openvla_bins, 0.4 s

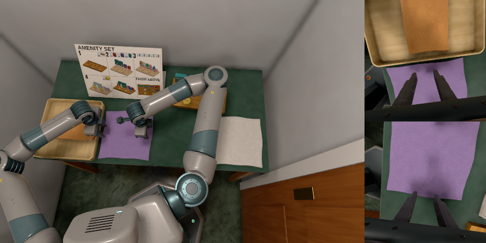R -180 54 1143, 0 34 94, 5 -94 34, 46. L -399 46 1146, -1 34 94, 4 -94 34, 46. Base. Camera 1161, 0 -34 -94

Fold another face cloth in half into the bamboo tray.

128 137 151 128 128 128 92 128 137 152 128 128 128 92 128 128 128
